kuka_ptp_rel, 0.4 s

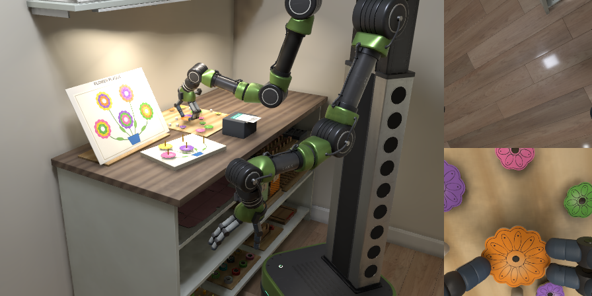R joints 43 9 95 -13 -66 -160, 436 -584 832, 0 0 -100, -47 88 0, 42, tips 0 -30 129, 12 30 131, -12 29 131. L joints 16 18 73 2 -114 -15, 566 326 765, 32 -11 -94, -95 -7 -31, 126, tips 0 75 145, 12 -74 147, -12 -74 147. Torso joints 628. Base. Camera 1011 1373 1538, -33 -86 -39, -94 35 1

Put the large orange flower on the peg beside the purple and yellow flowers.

R: PTP_REL {A1 -10.47, A2 -0.94, A3 7.45, A4 -3.74, A5 -7.39, A6 4.66}
R: GRIP(27.5)
